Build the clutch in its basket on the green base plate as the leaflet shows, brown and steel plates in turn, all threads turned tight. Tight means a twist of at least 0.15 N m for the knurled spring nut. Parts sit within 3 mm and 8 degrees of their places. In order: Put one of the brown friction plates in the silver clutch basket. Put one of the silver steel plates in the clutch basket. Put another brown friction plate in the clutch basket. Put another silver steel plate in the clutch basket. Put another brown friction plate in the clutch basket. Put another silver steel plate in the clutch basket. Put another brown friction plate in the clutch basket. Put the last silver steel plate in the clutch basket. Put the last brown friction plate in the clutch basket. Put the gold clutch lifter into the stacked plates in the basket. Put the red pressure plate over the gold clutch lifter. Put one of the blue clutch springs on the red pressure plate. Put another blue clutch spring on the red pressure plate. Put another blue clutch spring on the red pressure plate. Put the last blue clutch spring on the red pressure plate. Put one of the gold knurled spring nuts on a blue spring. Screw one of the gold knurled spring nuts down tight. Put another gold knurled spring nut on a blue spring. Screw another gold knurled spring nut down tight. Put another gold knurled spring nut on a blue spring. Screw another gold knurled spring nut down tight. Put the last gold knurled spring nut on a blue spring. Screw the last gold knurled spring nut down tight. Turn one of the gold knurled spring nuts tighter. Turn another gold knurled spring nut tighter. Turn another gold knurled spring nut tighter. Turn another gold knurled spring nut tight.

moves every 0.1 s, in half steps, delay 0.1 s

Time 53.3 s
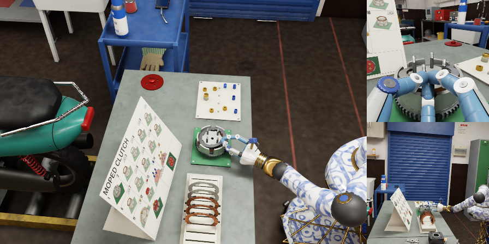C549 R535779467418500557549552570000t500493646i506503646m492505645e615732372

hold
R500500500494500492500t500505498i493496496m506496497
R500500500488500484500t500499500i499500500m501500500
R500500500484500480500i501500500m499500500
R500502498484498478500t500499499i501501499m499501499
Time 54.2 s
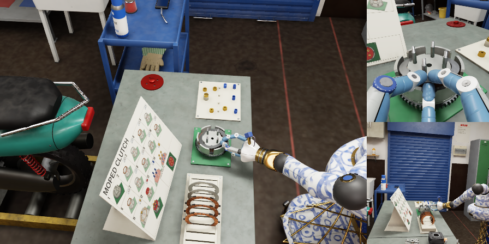C549 R536781467420524555558551564006t500489646i509504646m489507646e612713376

R516504488496500496500m492502500e512490492
R522494484496500496500m494501501
R522472472494502496500m497500500
R517452462488506498500m503499500
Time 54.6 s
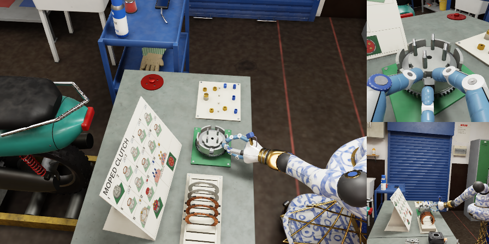C549 R539781464421529554560550562020t500484647i514508646m481510646e614709376

R505456446478510498500i501501500m505498500
R491472434470514496500
R481482428466516496500
R479484428464516497500
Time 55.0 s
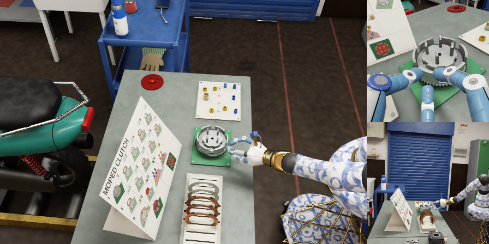C549 R540773454425538554565558550018t500483647i514508646m484509646e624693374

R481482428462516497500
R481482428462516497500
R481482426464516497500
R481484426464514497500
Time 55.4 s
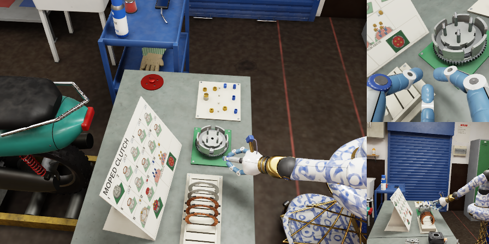C549 R537770438432555549571566525018t500483647i515509646m485508646e633685374

R481484428464514497500e518498492
R481484430464516497500
R481484430464516495500
R481484428464514497500
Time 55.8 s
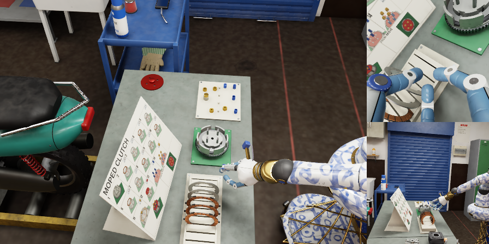C549 R533767422439568540574567499018t500483647i515509646m485508646e638686371

R479482430462516497500
R481484430462516497500
R481484430464514497500
R481484430464514497500
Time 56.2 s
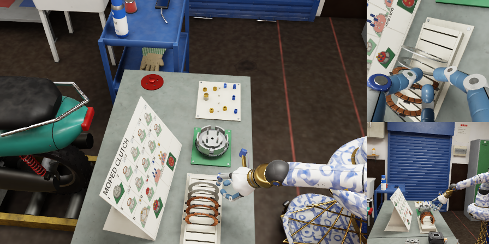C549 R529764407445579526574561473018t500483647i515509646m485508646e637686371

R481484432462514497500
R479488436464514497500
R479498448472512498500
R481510464480508498500
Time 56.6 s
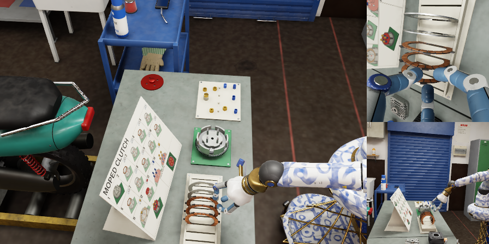C549 R526761393449585512572551453018t500483647i515509646m485508646e635685373

R488510482
R494502496496500500500
R500500500
hold
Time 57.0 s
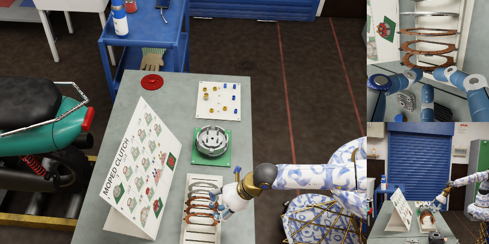C549 R523762386450587505570543444018t500483647i515509646m485508646e632686374

hold
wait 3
R502500502
hold
R500500500
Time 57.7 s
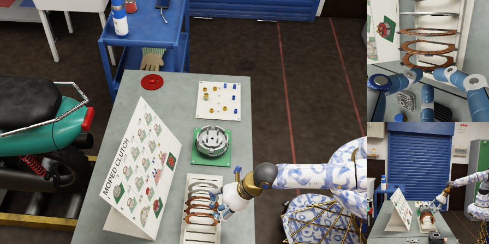C549 R523763387450587504570543444018t500483647i515509646m485508646e632686374

hold
Re496482514
Re490462534
Re487452548
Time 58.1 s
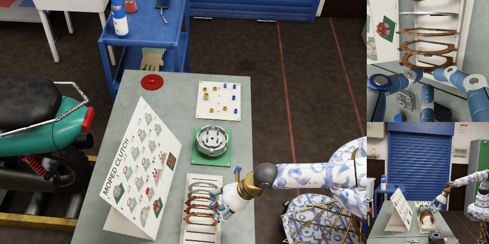C549 R523763386450587504570543444018t500483647i515509646m485508646e631684375

Re487456550
Re487462548
Re485466548
Re485472546
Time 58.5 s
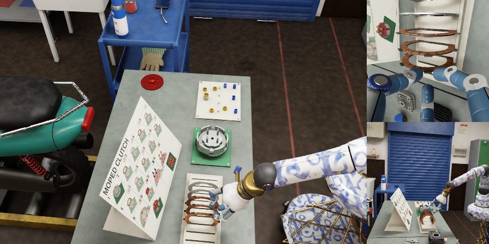C549 R523763387450586505570544444018t500483647i515509646m485508646e629675385

R500498498
hold
hold
hold
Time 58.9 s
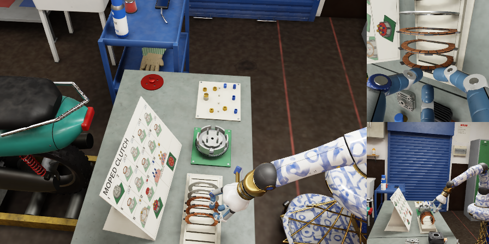C549 R523762386450587504570543444018t500483647i515509646m485508646e627672391

R500504502
R492520502498500500500
R482536502498500502500
R478540502e478528486
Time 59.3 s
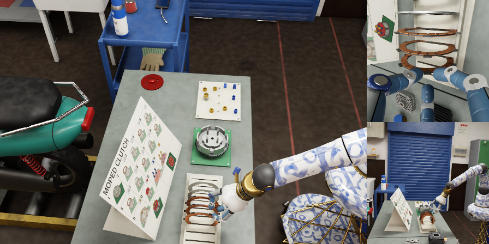C549 R522765387450587504570543443018t500483647i515509646m485508646e626673391

R484532502e484528482
R490516500e492518490
Re498506498
hold
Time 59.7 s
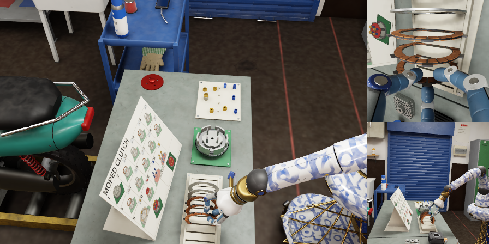C549 R519771387449586504570544443018t500483647i515509646m485508646e622678388

hold
Rt500503500i498499500m502499500
Rt500505500i496498500m504498500
Rt500505500m504498500
Rt500505500i496498500m504498500
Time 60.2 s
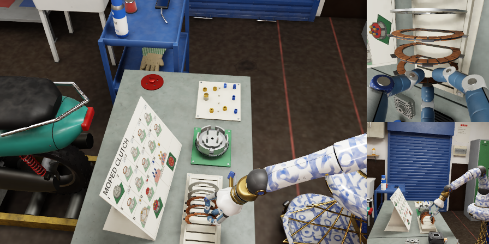C549 R519771387449586504570544443012t500487647i513507646m487507647e622678388

Rt500505500i496498500m504498500
Rt500505500i496498500m504497500
Rt500506499i496497500m500500499
Rt500505499i496497500m500500499
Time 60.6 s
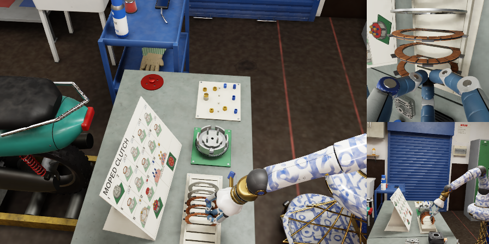C549 R519771387449586504570544443005t500491648i509505647m489506648e622678388

Rt500505497i496498497m507496496
Rt500507495i491495493m513492493
R500496500t500511493i488493491m517490491
R500474502e512496492
R502448502m515491492e524492486
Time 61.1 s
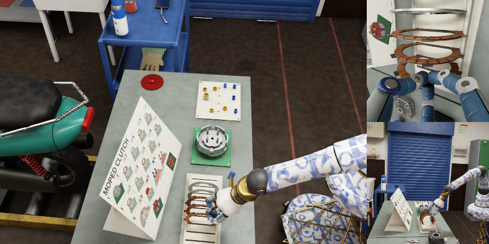C549 R519771387449586504570544443001t500494646i506504645m490506647e622678388

R510424498m515491491e536480487
R518406498e544470495
R524396500e550470495
R528396504504500500500e550472495
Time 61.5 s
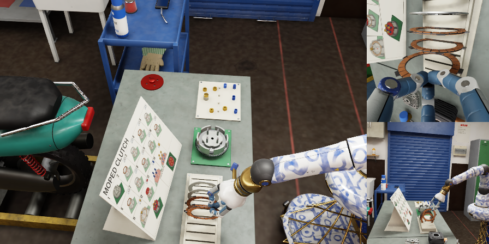C549 R521756387449586503570544443000t500494646i507503645m491506647e629674387

R526398518512498500500e548482487
R523406536520494502500e542496479
R517430550528492504500e532506476
R511458560534490504500e524516470
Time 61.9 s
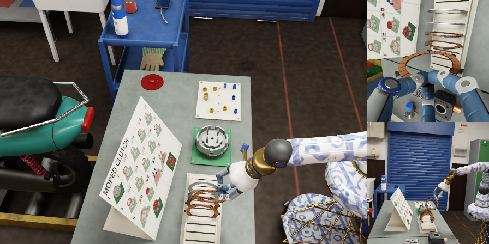C549 R526737390449586507571547447000t500494646i507503645m491506647e639670384

R509486568536488503500e517528462
R509508568538488503500e515532462
R509520568538490505500e513536462
R509526568538490505500e509536464
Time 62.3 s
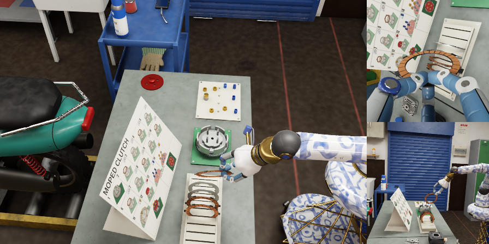C549 R528730403445580522573559465000t500494646i507503645m491506647e643674378

R511532568538488503500
R511536568538488503500
R509538566536488505500e502534474
R509538566536488505500e498536474
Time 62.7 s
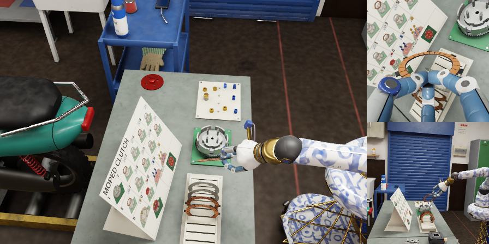C549 R530735418440570538572568489000t500494646i507503645m491506647e645679373

R511540568538488505500e492530482
R511542568538488505500e486520492
R511544568536488503500
R511544568536488503500
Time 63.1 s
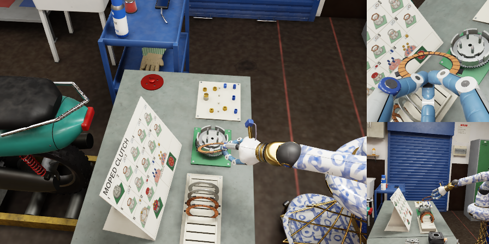C549 R531743432433556549569571514000t500494646i507503645m491506647e643685369

R511544568536488505500
R511544568536490505500
R509546568536488505500
R509548566534488504500e438562503
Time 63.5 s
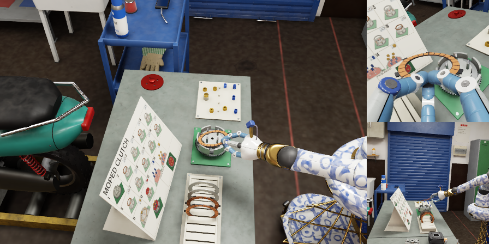C549 R533752447427539556565566538000t500494646i507503645m491506647e635689370

R511548566534488504500e438582499
R511548564532488504500e440596499
R509546552526490504500e450592503
R507538536518494504500
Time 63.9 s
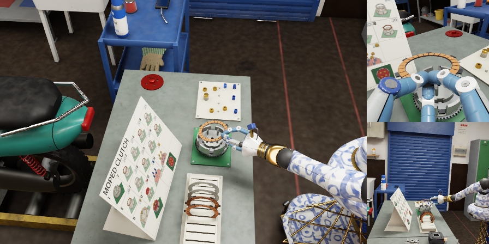C549 R535763463421520557558554561000t500494646i507503645m491506647e622706370

R504522518
hold
R500500500500500500500
hold
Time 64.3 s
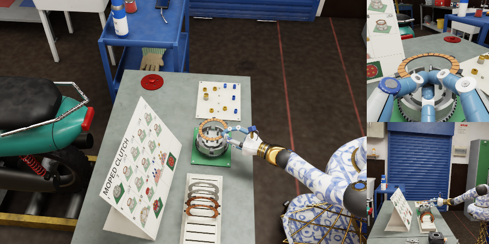C549 R536768468419514557555550567000t500494646i507503645m491506647e617716371

hold
hold
R500508502494500496500m514490491
R500520502488498494500
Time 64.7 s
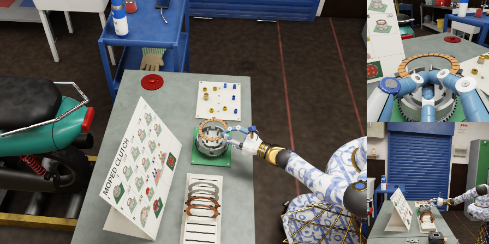C549 R536768467419515556555550567000t500494646i507503645m491506647e617716371

R500530502486498494500
R500536500490498494500
R498538500494498496500
R500536500
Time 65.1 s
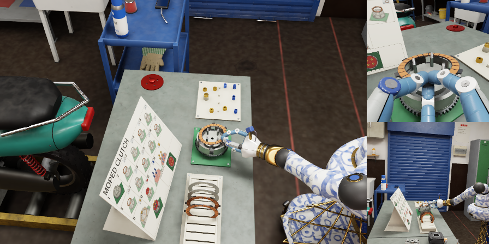C549 R536774468419522554557553563000t500494646i507503645m491506647e614712374

R500530500
R502524500e498528496
R500514500
hold
